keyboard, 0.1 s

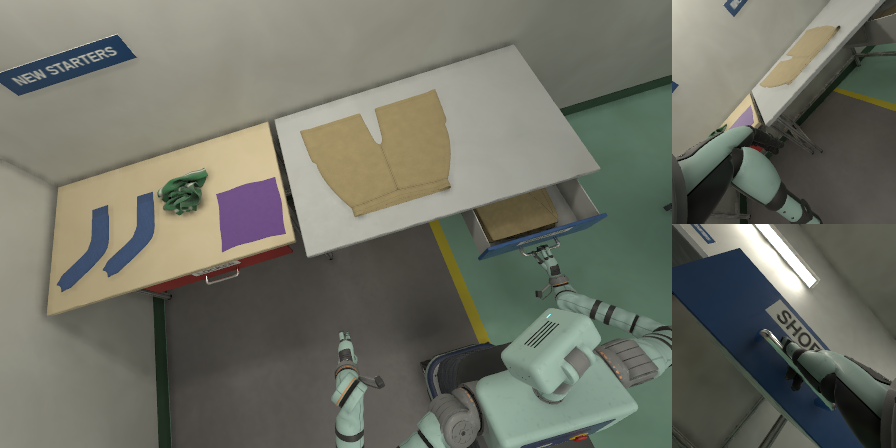R 624 1351 378, -23 50 83, -13 -86 49, 0, tips 54 81 66, 19 62 84, 4 58 85. L -103 1050 6, 0 100 0, 27 0 -96, 81, tips 13 10 103, 18 -89 104, 3 -90 105. Base. Camera 1986, -13 92 37, 99 14 0

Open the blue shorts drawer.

R> d2 s9
